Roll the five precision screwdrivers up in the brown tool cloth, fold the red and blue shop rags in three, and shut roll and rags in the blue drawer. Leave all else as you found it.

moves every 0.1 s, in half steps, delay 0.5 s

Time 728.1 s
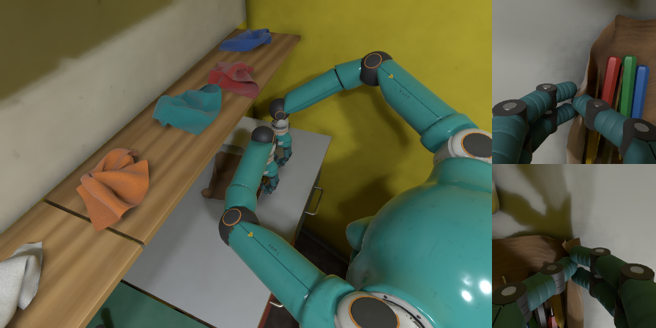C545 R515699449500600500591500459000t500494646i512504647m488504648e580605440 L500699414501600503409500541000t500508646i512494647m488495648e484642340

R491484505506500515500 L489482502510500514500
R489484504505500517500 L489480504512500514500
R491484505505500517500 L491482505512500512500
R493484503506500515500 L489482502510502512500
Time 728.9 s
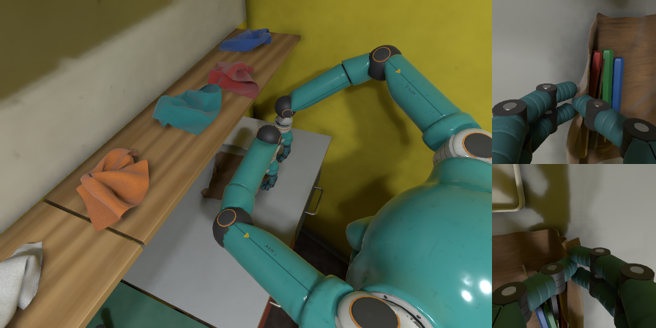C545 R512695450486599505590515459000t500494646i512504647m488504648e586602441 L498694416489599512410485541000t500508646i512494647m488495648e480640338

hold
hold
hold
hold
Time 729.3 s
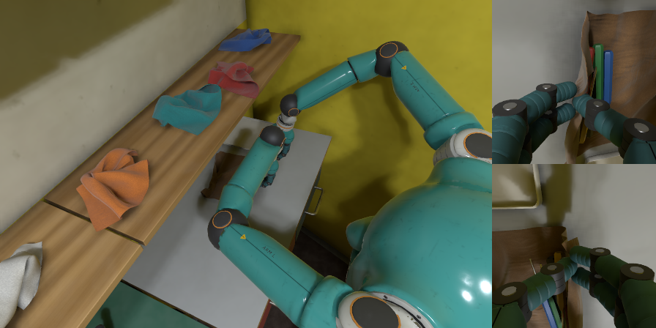C545 R511692451477597508588524460000t500494646i512504647m488504648e590600442 L495691416482597519412476540000t500508646i512494647m488495648e478638336

R507500497 L506500499
R511500494498500498500e501488496 L511500496
R517500493499500494500e503488496 L518502491498500498500
R522500489499500494500 L522502489
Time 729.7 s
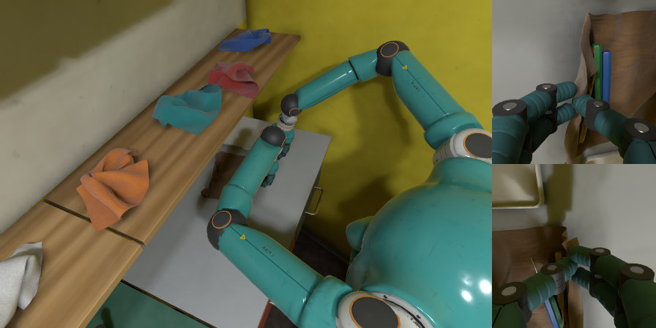C545 R511692451477597508588525460000t500494646i512504647m488504648e590600442 L495691416482596519412475540000t500508646i512494647m488495648e478638336

R526504488499500494500 L524504488499500496500
R526500490499500494500 L524500490498500498500
R524500490497500491500 L524500490498500498500
R524502488497500491500 L524500490499500496500
R520502491 L518500491
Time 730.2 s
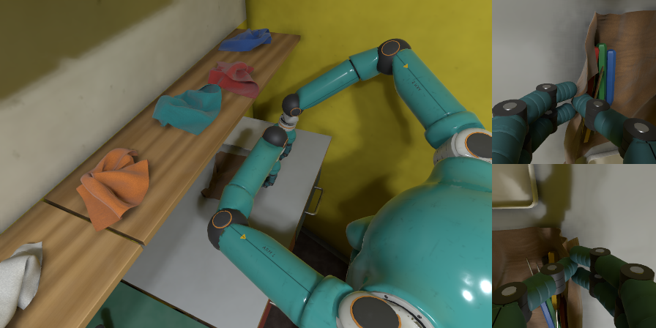C545 R513692450479597508589523460000t500494646i512504647m488504648e590598441 L498691415482597519412476540000t500508646i512494647m488495648e478638336

R513500494499500496500 L513500494498500498500
R507500497
hold
L500500500
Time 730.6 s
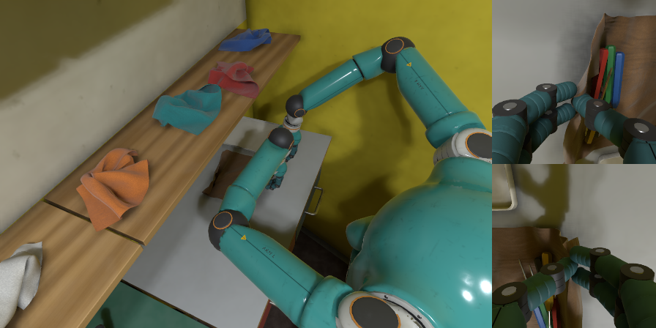C545 R518692447484598507590518459000t500494646i512504647m488504648e593597442 L503691413484597518411478540000t500508646i512494647m488495648e479639336

hold
L498500500
R491498505502500502500 L491498503
R482498509503502505500 L483498507
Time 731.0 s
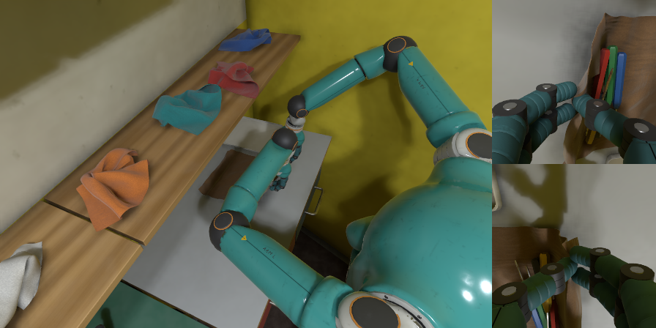C545 R521692446487599506590514459000t500494646i512504647m488504648e594597442 L506691412486598517411480540000t500508646i512494647m488495648e479640336

R474496512503502507500 L474496512
R467496515503500507500e483500495 L467496515
R463500516 L463498516
R463504516 L463504516
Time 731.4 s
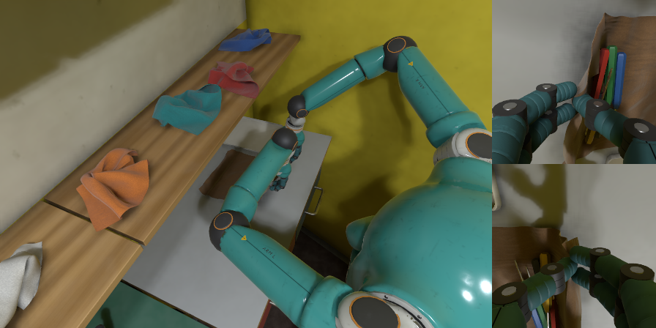C545 R521693446487599506590514459000t500494646i512504647m488504648e594597442 L506691412486598517411480540000t500508646i512494647m488495648e479640336

R465510517 L465510515
R465510517 L467512515
R465514517498500498500 L469516515499500496500
R467520515497500493500 L469520515497500493500
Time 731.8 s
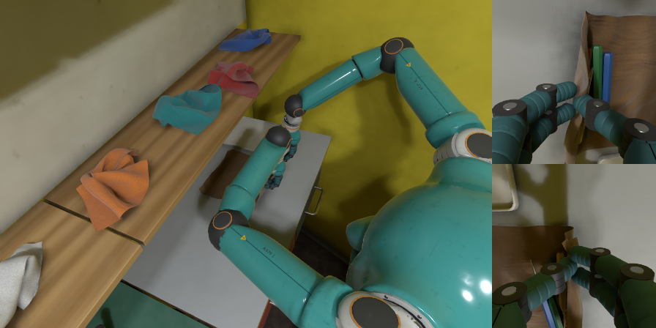C545 R516692448483598508589519459000t500494646i512504647m488504648e591597441 L501691414486598517411480540000t500508646i512494647m488495648e479639336

R470526513497500491500 L470524513495500491500
R472526512497500491500 L474526512495500491500
R480522511497500493500 L482522509497500493500
R489516506497500495500 L489516506499500496500
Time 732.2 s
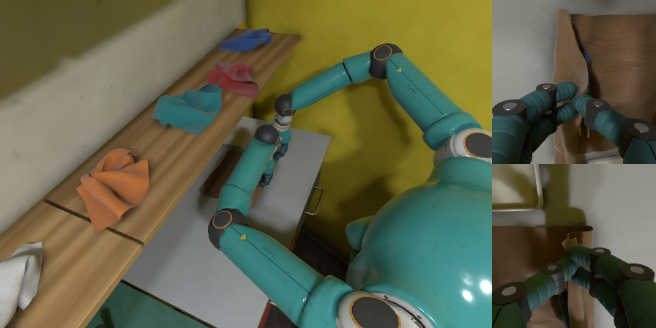C545 R508693452483598508589519459000t500494646i512504647m488504648e585601440 L493692417486598517411480540000t500508646i512494647m488495648e479639336

R493510503
Re491498494 L498502500
hold
R500498500
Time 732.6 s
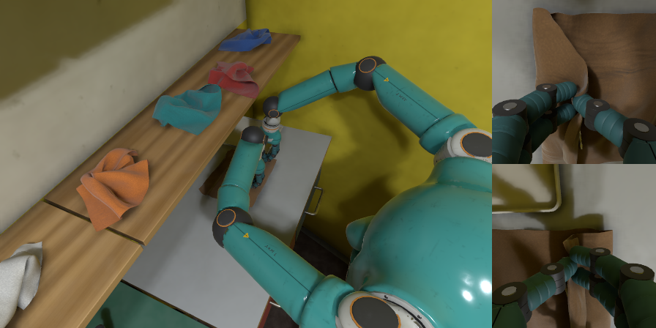C545 R502698455488599506590513459000t500494646i512504647m488504648e575609438 L487697420492599514410487541000t500508646i512494647m488495648e481640338

hold
hold
L500500500
hold
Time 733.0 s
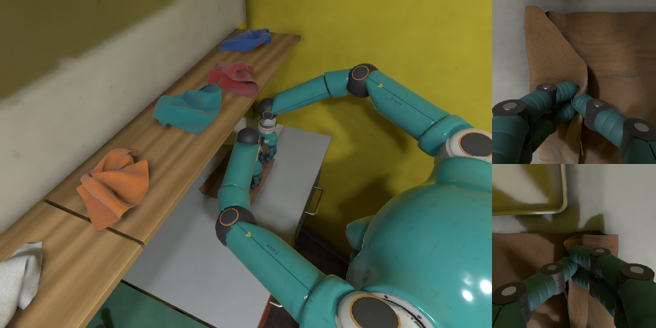C545 R500701455491599504590510458000t500494646i512504647m488504648e572612437 L486699421494599513409489541000t500508646i512494647m488495648e482640339

R500500500500500498500
hold
hold
hold
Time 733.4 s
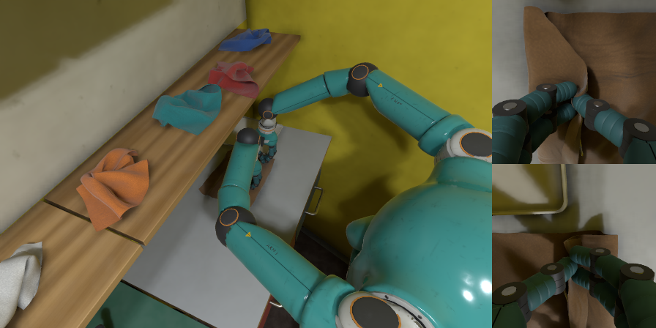C545 R500701455490599504590510458000t500494646i512504647m488504648e572611437 L485700421494599513409489541000t500508646i512494647m488495648e482640339

R495504503 L495504503
R491508505 L489508504
R487510504 L489510506
R487508504 L489508504
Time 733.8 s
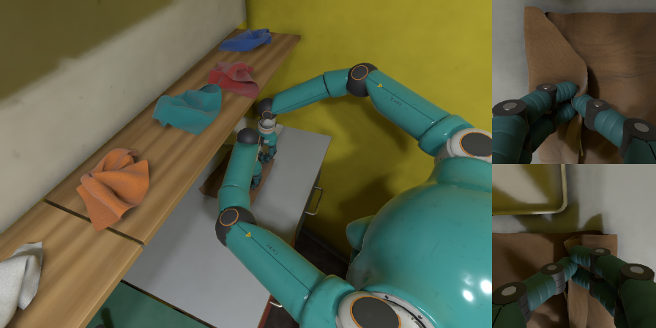C545 R500701455491600504590510458000t500494646i512504647m488504648e572612436 L485700421494599513409489541000t500508646i512494647m488495648e482640339

R493506503 L493504503
hold
hold
L500500500
